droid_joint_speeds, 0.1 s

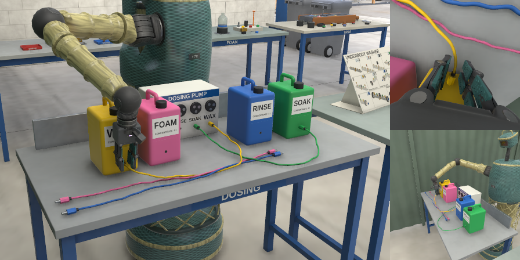R joints 117 64 41 91 105 75 20, 696 -568 63, -17 0 -99, -4 -100 0, 29. Torso joints 693. Base. Camera 2029 -1115 719, -80 49 -35, 52 85 1

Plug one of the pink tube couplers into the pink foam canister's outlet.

[0.07, -0.03, 0.02, -0.04, 0.05, 0.10, -0.02, 0.75, 0.000, 0.000, 0.000, 0.00]
